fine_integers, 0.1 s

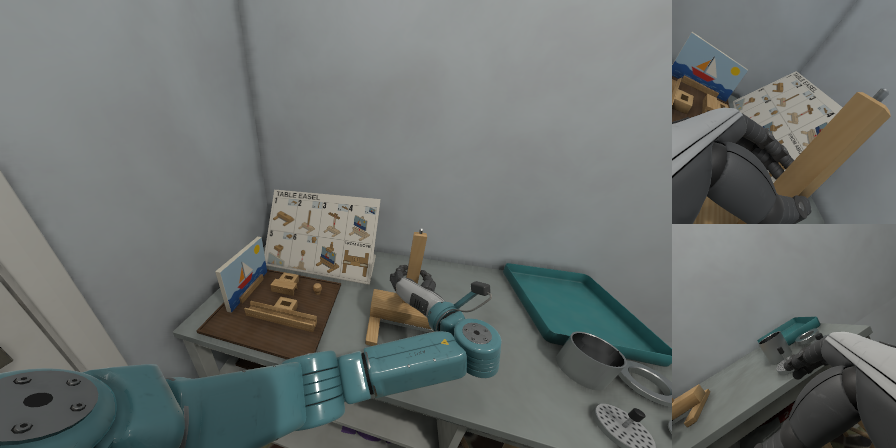R 412 -289 84, 34 90 -27, 94 -32 9, 96, tips 15 -12 123, 21 106 124, 4 106 125. L 678 185 169, 93 32 -14, 33 -94 1, 30, tips 15 -23 124, 20 -68 126, 4 -68 125. Base. Head 38 26. Camera 187 56 535, 71 55 -44, 61 -79 0
41213,-28890,8405,-16616,-12763,-13441,9600,1501,-1200,12308,2122,10561,12426,404,10631,12534,67761,18488,16887,-21953,-3759,-18992,2991,1470,-2346,12416,2031,-6825,12555,373,-6847,12514,0,0,0,6620,4553

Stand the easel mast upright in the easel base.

41210,-28890,8411,-16616,-12764,-13441,9600,1500,-1198,12309,2123,10560,12426,403,10630,12534,67763,18487,16918,-21948,-3758,-19000,4160,1470,-1746,12416,2031,-7525,12555,373,-7547,12514,9,-7,-1,6598,4571
